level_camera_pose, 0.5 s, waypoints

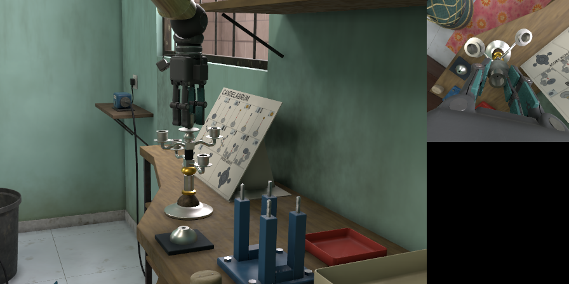R -58 198 1269, 0 100 -1, 64 1 77, 38. Camera 1259, 0 20 98, 100 -1 0
R486549567500600499564501577038

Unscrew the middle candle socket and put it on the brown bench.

R485549567501600500600499502020
